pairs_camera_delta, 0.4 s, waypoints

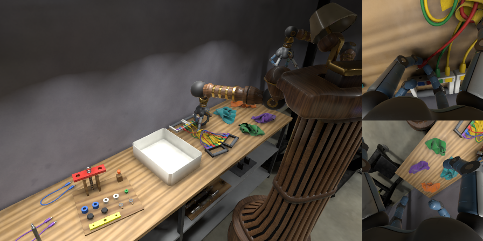R 749 -378 1846, -5 84 54, -69 -42 58, 163, tips 0 -148 155, 80 0 179, 0 35 132, -80 0 179. L 171 28 2100, -5 84 55, -22 52 -82, 163, tips 0 148 155, 13 0 177, 0 -34 132, -15 0 178. Base. Camera 1170, 5 -84 -54

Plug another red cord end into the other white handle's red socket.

R: position x=+0 y=+0 z=+1 rotation rx=-0.1 ry=-0.5 rz=-0.4 grip=-1 thumb thumb_x=+0 thumb_y=+0 thumb_z=+0 index index_x=+0 index_y=+0 index_z=+0 middle middle_x=+0 middle_y=+0 middle_z=+0 ring ring_x=+0 ring_y=+0 ring_z=+0 | L: position x=+0 y=-2 z=-1 rotation rx=+0.0 ry=+0.0 rz=+0.0 index index_x=-8 index_y=+0 index_z=-5 middle middle_x=+0 middle_y=+1 middle_z=+0 ring ring_x=+9 ring_y=+0 ring_z=-4 | base forward=+0 left=+0 turn_left=+0.0
